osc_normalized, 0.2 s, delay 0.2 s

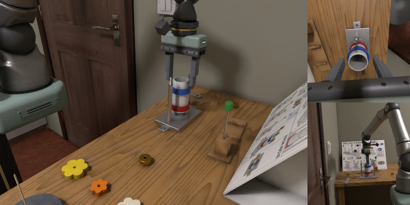R 256 -468 129, -1 0 -100, -1 100 0, 63. Camera -245 -762 349, 70 55 -46, 61 -79 0

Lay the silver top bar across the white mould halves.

[0.176, 0.082, 0.069, 0.005, -0.015, 0.389, 0.01]
